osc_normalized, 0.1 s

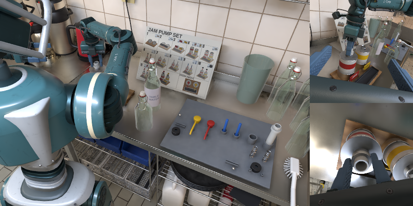R 582 -27 164, 1 0 -100, 14 -99 0, 36. L 498 167 274, 24 -97 -10, -97 -24 -1, 110. Base. Camera -400 -401 819, 73 6 -68, 7 -100 0

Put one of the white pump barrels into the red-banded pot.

[0.000, 0.000, -0.003, 0.000, -0.001, -0.007, 0.05, 0.000, 0.000, 0.000, 0.000, 0.000, 0.000, -1.00, 0.000, 0.000, 0.000]
